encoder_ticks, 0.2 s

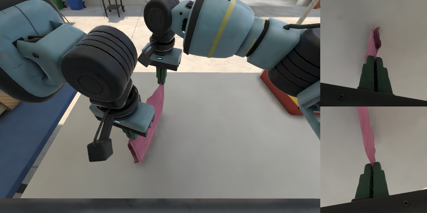R joints 124 8 -87 73 92 -94 -95, 563 -5 233, 7 1 -100, 34 94 3, 2. L joints 138 27 -95 128 105 -83 79, 346 72 232, 7 1 -100, 35 94 3, 2. Torso joints 408. Base. Head 0 50. Camera 190 0 529, 64 0 -77, 0 -100 0
3457,2143,1060,2881,3097,977,966,2,3618,2355,968,3505,3238,1099,2948,2,408,0,0,2048,2048,2617

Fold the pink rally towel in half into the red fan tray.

3468,2195,1069,2933,3091,970,1046,0,3624,2358,984,3490,3232,1080,2855,1,408,0,0,2048,2048,2617
